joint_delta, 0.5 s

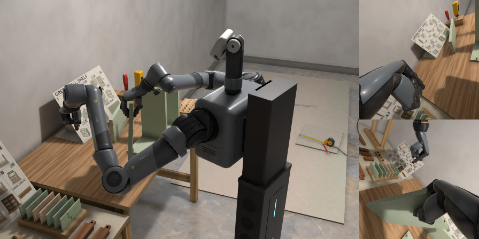R joints 69 33 -56 122 47 -82 50, 480 122 295, 11 4 -99, 71 69 11, 11, tips 16 33 123, 25 60 125, 6 61 125, -14 62 120. L joints 24 54 7 116 60 -96 11, 561 355 301, 0 1 -100, -97 25 1, 0, tips 23 -43 81, 23 -47 124, 6 -44 75, -13 -40 67. Torso joints 621. Base. Camera -660 1115 1092, 57 -66 -48, -76 -65 -1

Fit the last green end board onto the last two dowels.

R474588546520609607228489t511551465i497466481m500480489r500492497 L500500500501500500501500t500499500i500500500m500500500r500500499 B500500500
